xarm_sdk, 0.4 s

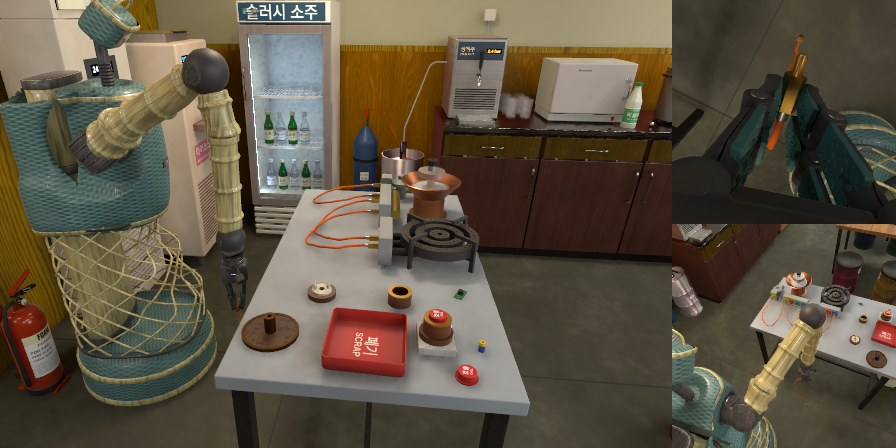R 494 -410 595, 0 0 -100, -100 -9 0, 15. Camera 749 -1649 1448, 5 90 -43, 100 -5 0
arm.set_servo_cartesian([494.0, -410.3, 595.0, -179.7, 0.1, -84.8])
arm.set_gripper_position(115)

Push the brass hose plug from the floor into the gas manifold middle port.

arm.set_servo_cartesian([497.0, -414.8, 700.6, -179.9, -0.3, -68.5])
arm.set_gripper_position(3)
